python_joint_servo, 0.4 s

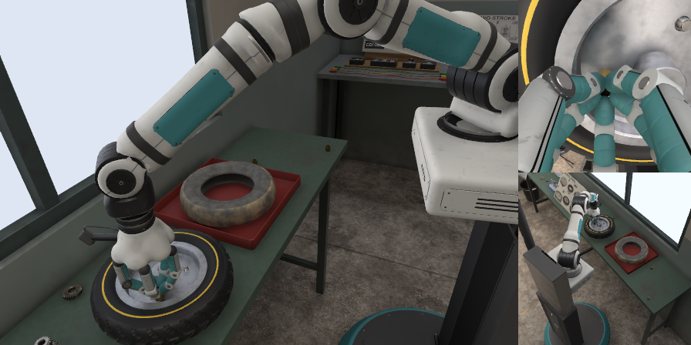R joints -33 58 68 0 55 166, 625 367 100, 0 0 -100, -69 -72 0, 8, tips 0 -12 146, 12 -4 147, 8 10 147, -7 10 146, -11 -4 147. Torso joints 755. Base. Camera 289 758 611, 26 -82 -51, -96 -26 -6
arm.servo_j([-0.574, 1.012, 1.180, 0.001, 0.952, 2.905])
arm.gripper.move(0.008)
arm.move_thumb(0.000, -0.012, 0.146)
arm.move_index(0.012, -0.004, 0.147)
arm.move_middle(0.008, 0.010, 0.147)
arm.move_ring(-0.007, 0.010, 0.146)
arm.move_little(-0.011, -0.004, 0.147)
torso.move(0.755)
base.move(0.000, 0.000, 0.000)

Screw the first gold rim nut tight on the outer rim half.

arm.servo_j([-0.575, 0.999, 1.193, -0.001, 0.946, 2.277])
arm.gripper.move(0.007)
arm.move_thumb(0.000, -0.012, 0.147)
arm.move_index(0.011, -0.003, 0.146)
arm.move_middle(0.007, 0.009, 0.146)
arm.move_ring(-0.007, 0.009, 0.146)
arm.move_little(-0.010, -0.004, 0.147)
